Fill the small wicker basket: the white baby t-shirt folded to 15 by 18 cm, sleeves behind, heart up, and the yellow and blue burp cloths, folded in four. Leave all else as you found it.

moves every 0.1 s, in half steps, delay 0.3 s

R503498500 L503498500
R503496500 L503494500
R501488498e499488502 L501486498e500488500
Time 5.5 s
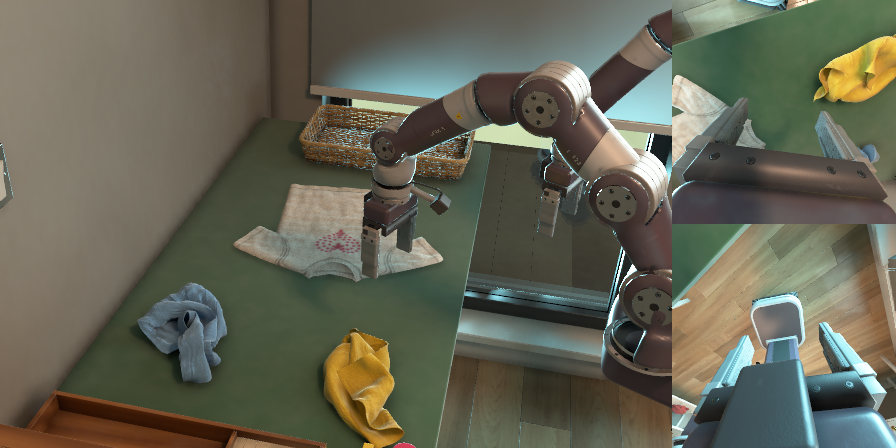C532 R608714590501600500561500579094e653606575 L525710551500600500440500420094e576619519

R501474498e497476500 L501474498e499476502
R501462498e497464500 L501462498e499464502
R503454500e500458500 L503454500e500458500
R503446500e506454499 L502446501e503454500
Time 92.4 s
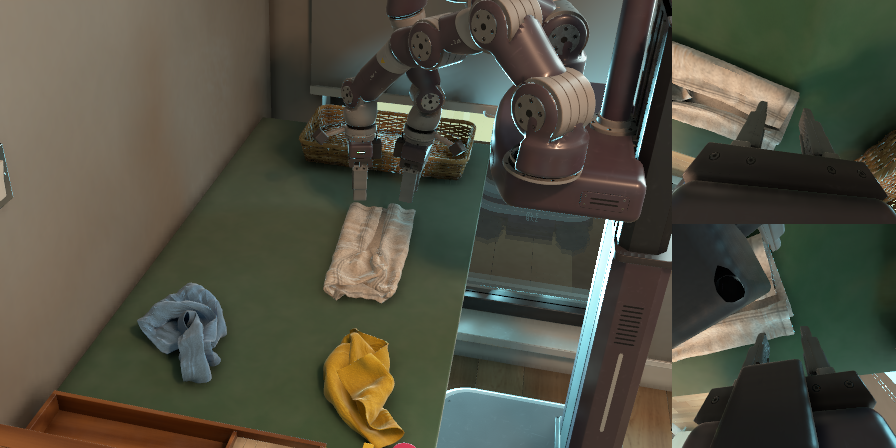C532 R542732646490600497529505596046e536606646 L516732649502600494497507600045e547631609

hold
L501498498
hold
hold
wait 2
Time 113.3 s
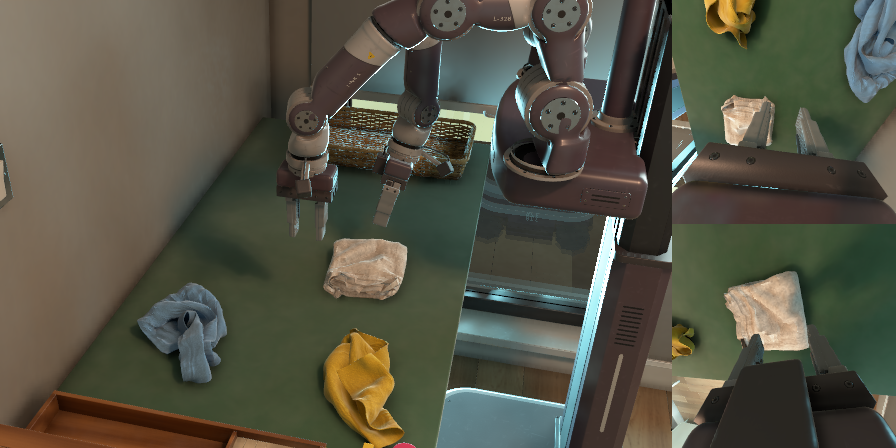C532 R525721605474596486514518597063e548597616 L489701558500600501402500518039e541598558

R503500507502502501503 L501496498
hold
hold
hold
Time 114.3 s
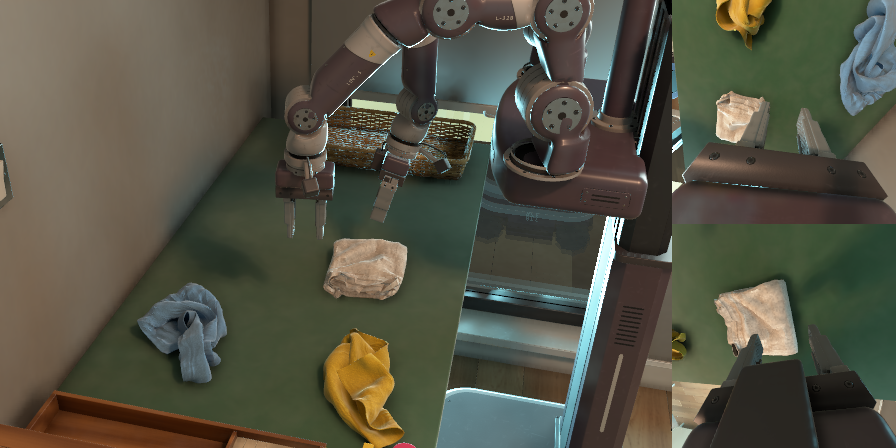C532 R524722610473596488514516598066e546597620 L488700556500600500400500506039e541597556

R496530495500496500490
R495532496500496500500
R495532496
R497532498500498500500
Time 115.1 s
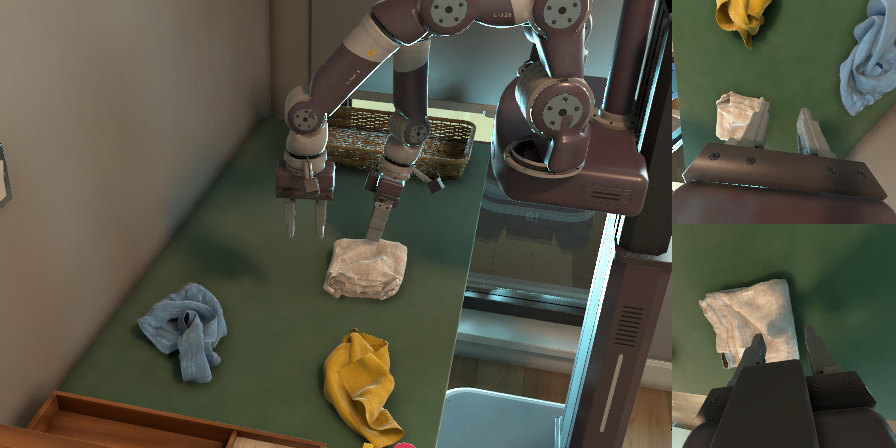C532 R522733608475596488511515598056e542608617 L488700556500600500400500506039e541596556

R499518502
R500508503
hold
hold
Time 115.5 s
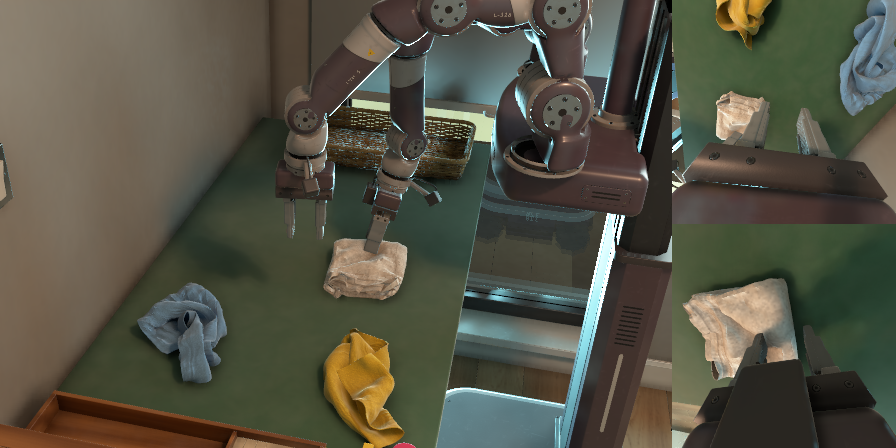C532 R521740607475596488510515598053e540614616 L488700556500600500400500506039e541596556

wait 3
R502500501
R502502501
R502502501
hold
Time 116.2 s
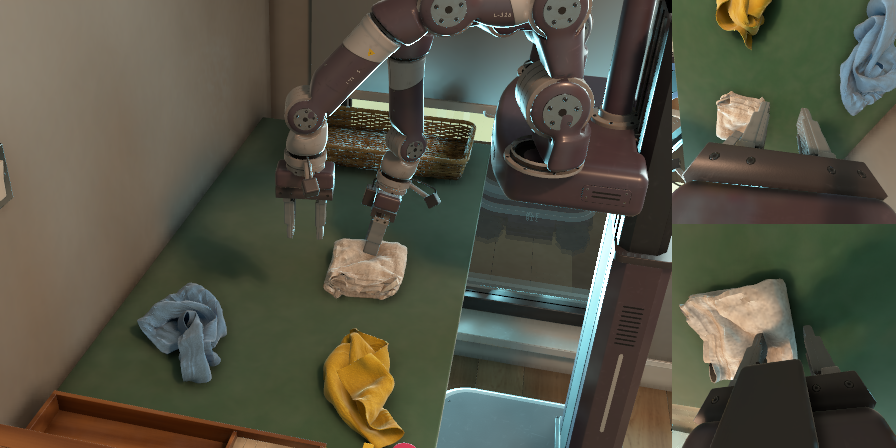C532 R521741608475596488510515598053e539616616 L488700556500600500400500506039e541596556

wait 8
R503502500
hold
R502502501
hold
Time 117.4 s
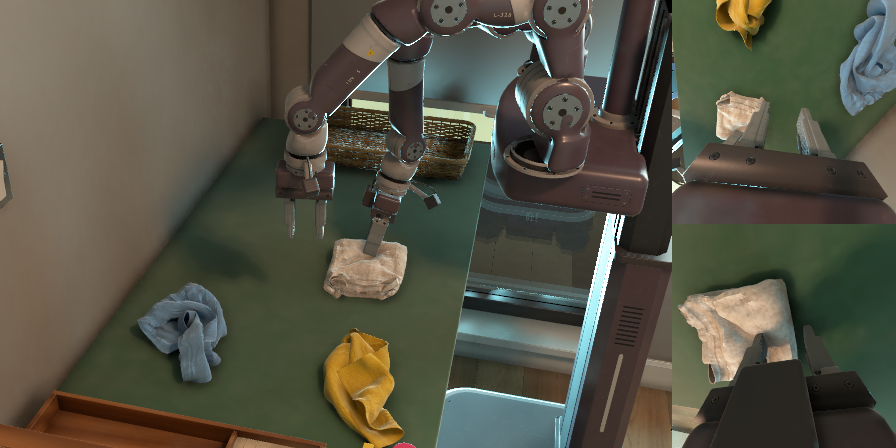C532 R521741608475596488510515598053e539616616 L488700556500600500400500506039e541596556

hold
hold
hold
R502500501
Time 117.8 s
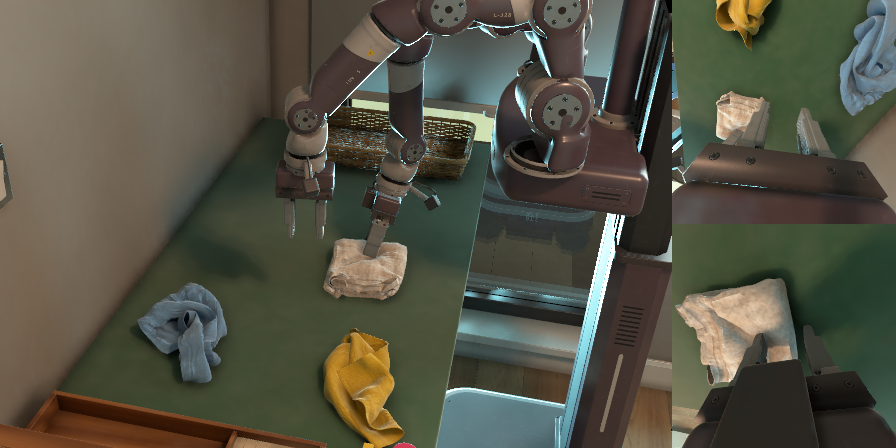C532 R521742608475596488510515598053e539617616 L488700556500600500400500506039e541596556

R502502501
R502502501
hold
hold
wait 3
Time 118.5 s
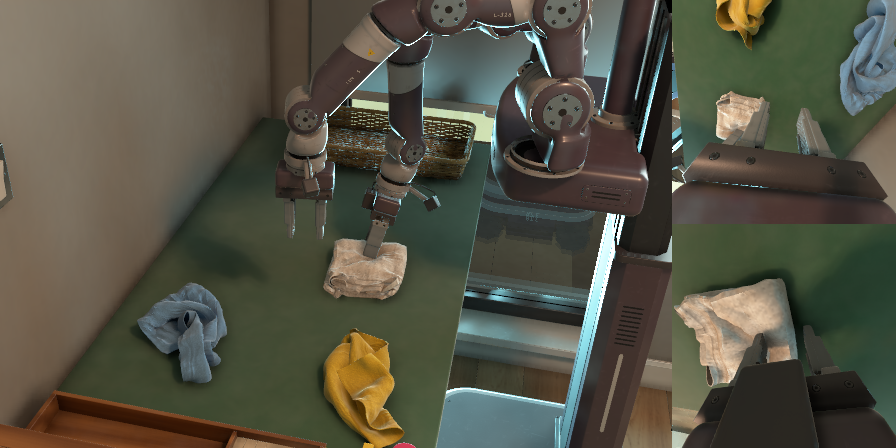C532 R521743608475596488510515598053e539617616 L488700556500600500400500506039e541596556

hold
hold
hold
hold
hold
hold
R502502501
R502504501
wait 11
R503502502
R503504502
hold
hold
hold
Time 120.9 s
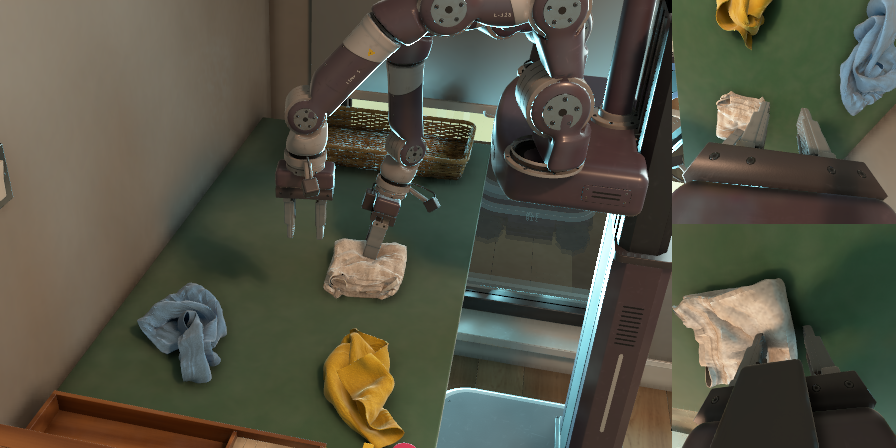C532 R521743608475596488510515598053e539618616 L489699556500600500400500506039e541596556

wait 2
R503504500500500500494
R502504497500500500486
hold
R502504497498500499477 L502498501
R502504494
R502504494497500500474
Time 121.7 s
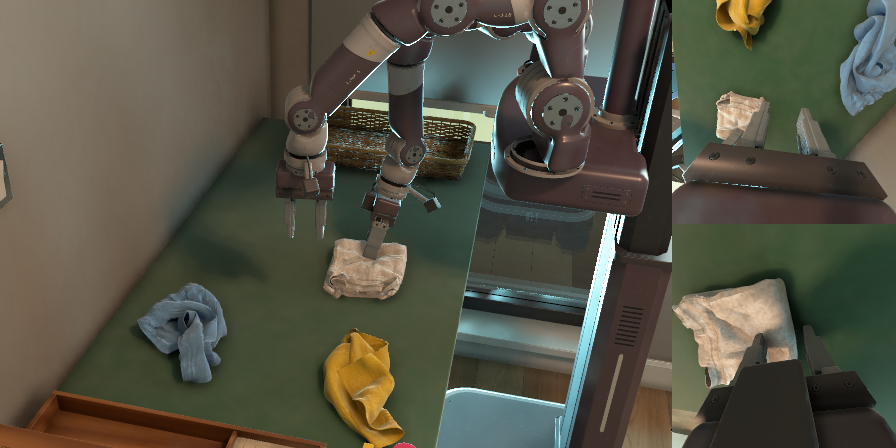C532 R521743607475596489510514598053e539618616 L489700556500600500400500506039e541596556

R502502497500500500500
R503504500500500500490
R503504500500500500490
R504504501501500498493
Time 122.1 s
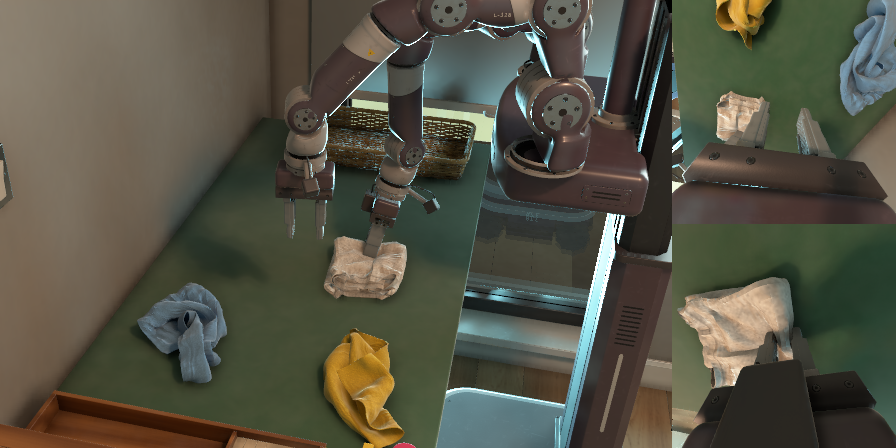C532 R521743606475596488510515598024e539618615 L488700555500600501400500506039e541596556

R504504498
hold
R504504498
R502504497
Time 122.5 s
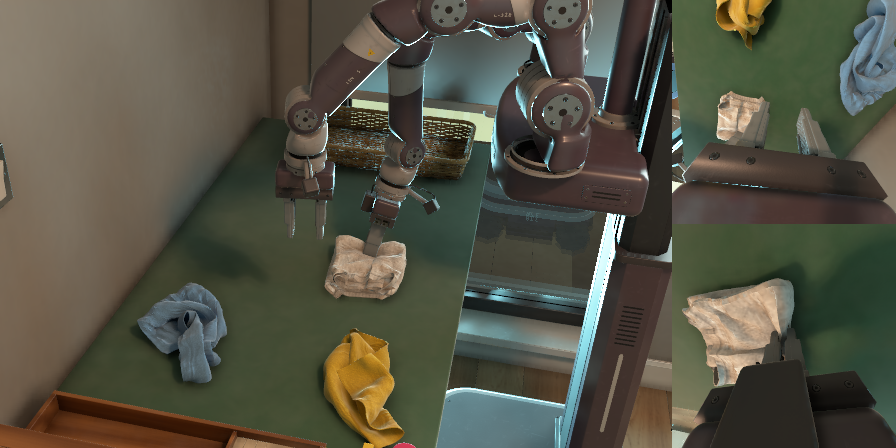C532 R520743605475596488510515598009e539618615 L488700556500600500400500506039e541596556

hold
hold
hold
hold
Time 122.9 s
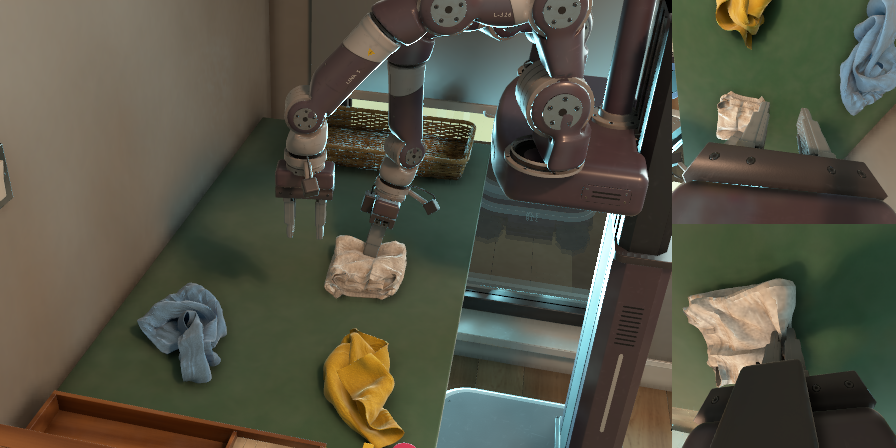C532 R520743605476596488511515598009e540618614 L488700556500600500400500506039e541596556

hold
R504494495
R503480490
R501466486
R499458484497500500500
R499454484
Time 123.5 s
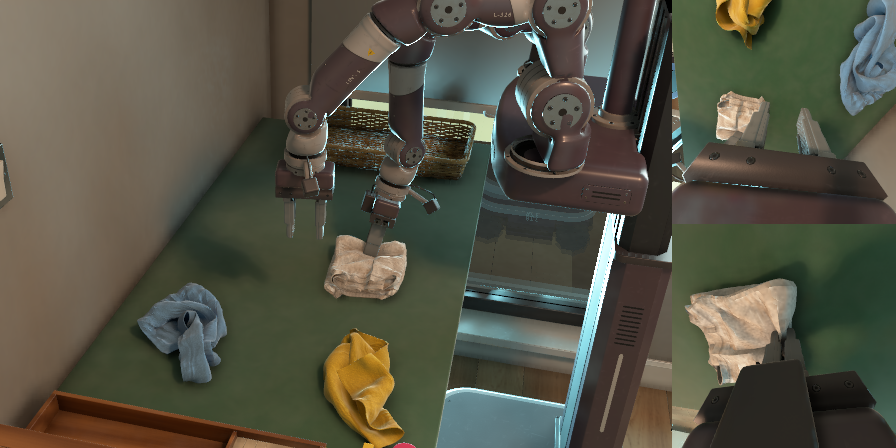C532 R521742604476596488511515598008e540617614 L488700556500600500400500506039e541596556

R499452484
R497454483498498499500
R497454480
R499454482498500499500
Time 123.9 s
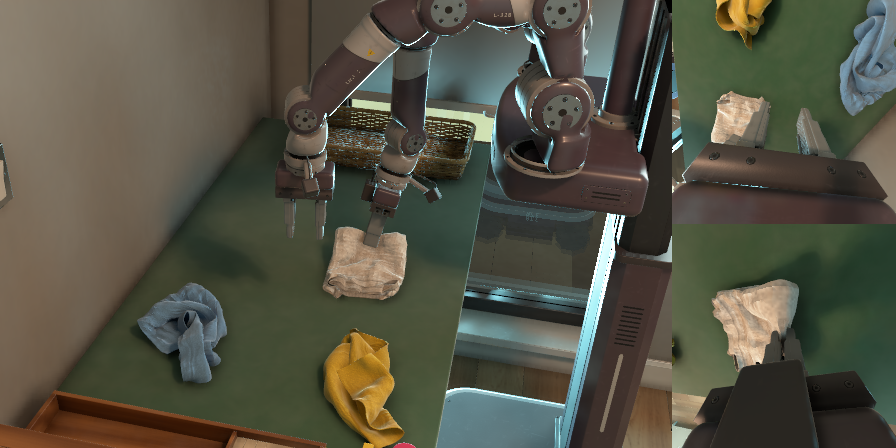C532 R520733601475596487511516598008e543610613 L488700556500600500400500506039e541596556

R499454482
R496454482
R496454485
R497452488
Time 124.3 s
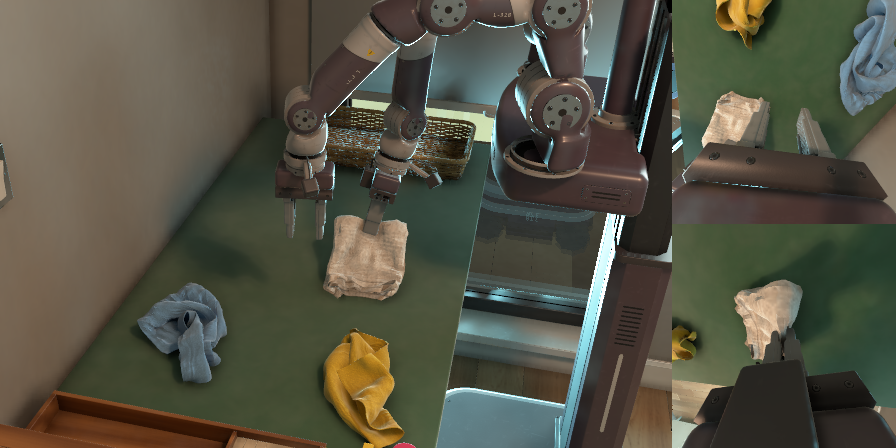C532 R519724597476596486510517598008e547601613 L488700556500600500400500506039e541596556

R497450493
R499452502500496500500
R497454508502494501500
R496458509502494501500
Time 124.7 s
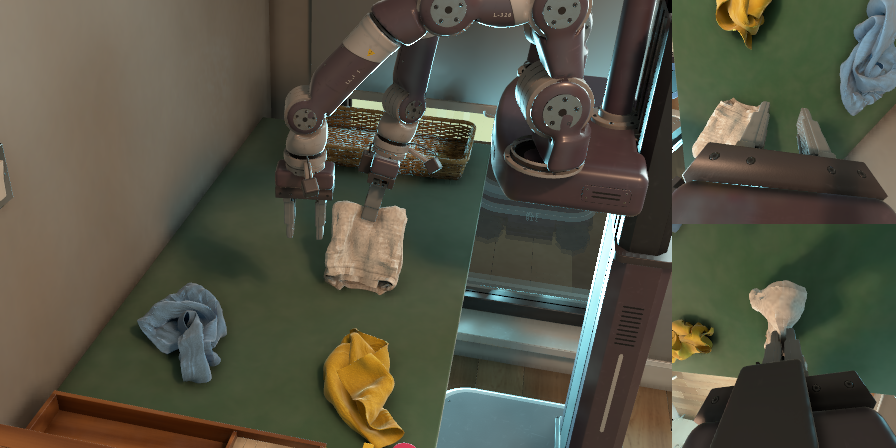C532 R518714593476596486510517598008e551593613 L488700556500600500400500506039e541596556

R496464512502496501500
R495468516503496502500
R494466522504496501500
R494462528504496501500
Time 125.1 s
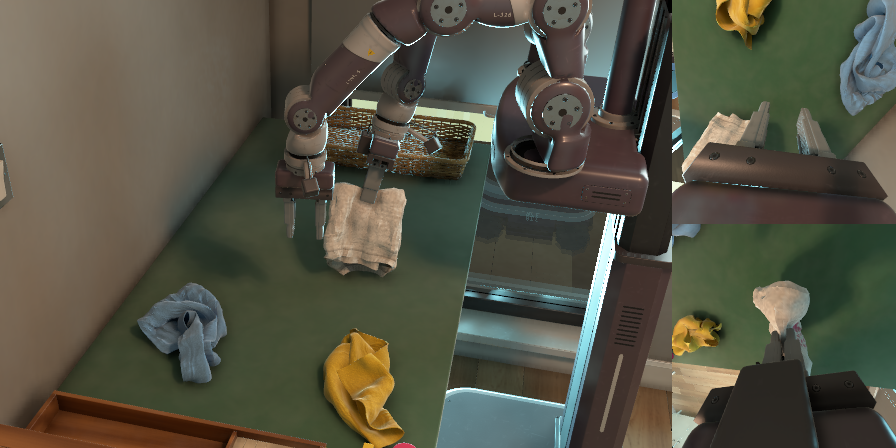C532 R517704595476596486506516598008e555586617 L488700556500600500400500506039e541596556

R494460532503496502500
R494464532503496502500
R494472528
R498480520502498501500
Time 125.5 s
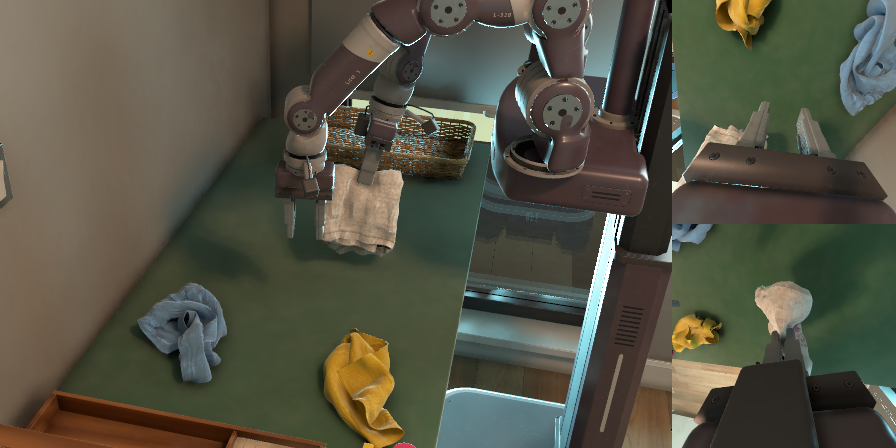C532 R515697599476596487503514599008e558580621 L488700556500600501400500506039e541596556

hold
R500496503
hold
hold
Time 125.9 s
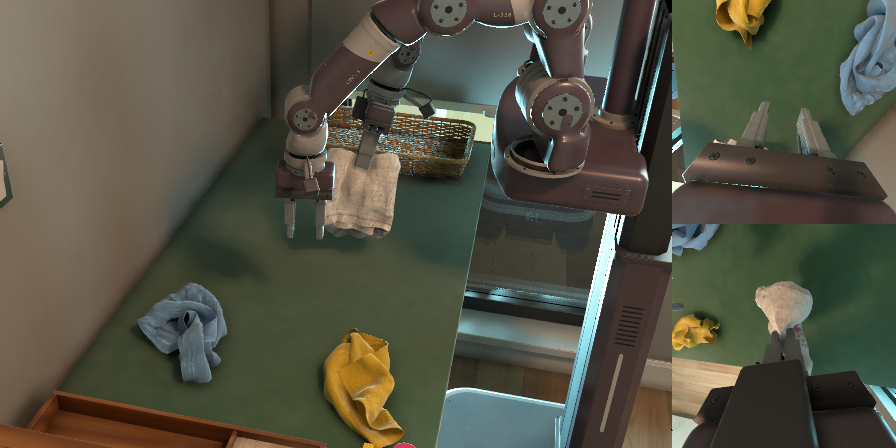C532 R514692604475596488501513599008e560576626 L488700556500600500400500506039e541596556

R503498502
hold
hold
hold
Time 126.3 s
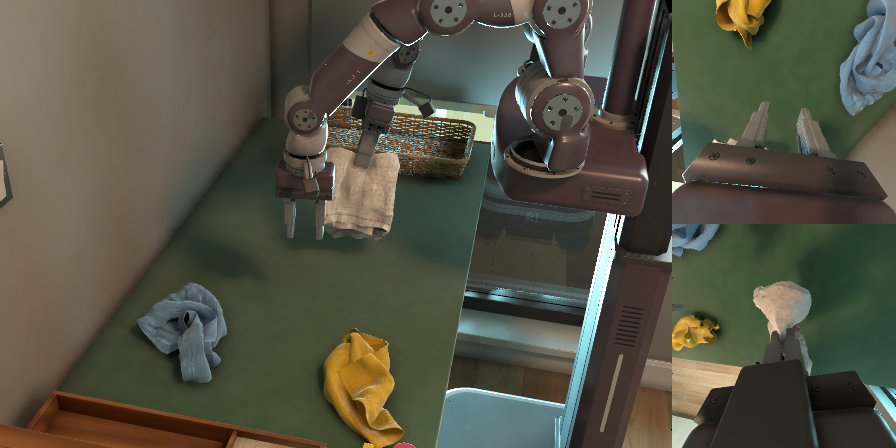C532 R514692604475596488501512599008e560576626 L488700556500600500400500506039e541596556

hold
hold
hold
hold
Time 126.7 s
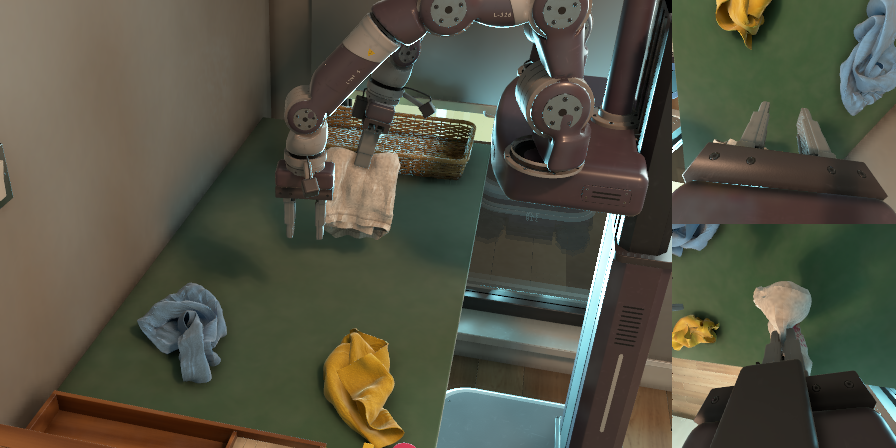C532 R514692604475596488501512599008e560576626 L488700556500600500400500506039e541596556

hold
hold
R502498501
hold
